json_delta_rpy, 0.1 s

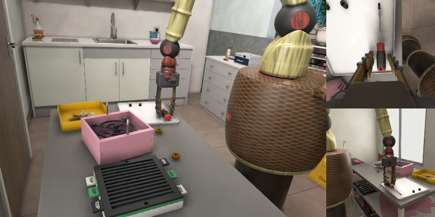R 454 -115 34, 0 0 -100, -97 -25 0, 46. Camera 510 848 434, -4 -93 -37, -100 2 7

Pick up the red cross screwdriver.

{"arm": {"position": {"x": -0.2, "y": 0.2, "z": -0.9}}}
